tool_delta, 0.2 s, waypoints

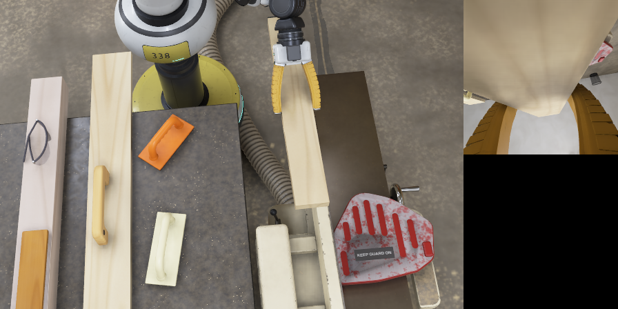R 92 1292 757, 7 61 -79, 100 0 10, 76. Camera 2349, -5 90 44, 100 5 0

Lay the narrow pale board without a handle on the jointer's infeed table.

R519546479499500499490
